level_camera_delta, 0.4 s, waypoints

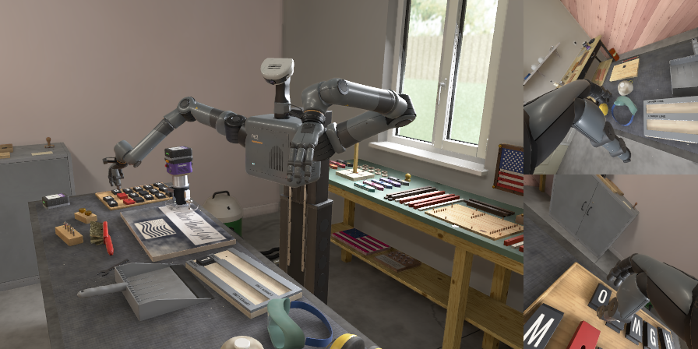R -701 627 2068, -1 100 2, -57 -2 82, 53, tips 17 12 123, 27 81 124, 6 81 124, -13 40 66. L 107 316 1173, 0 100 -1, 33 1 94, 96, tips 17 13 122, 29 -106 123, 6 -107 125, -18 -107 121. Base. Camera 674, 0 27 96, 100 -1 0

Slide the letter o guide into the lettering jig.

R500518499500500500499t500500500i500499500m500499500r500500500 L500500500 B500500500
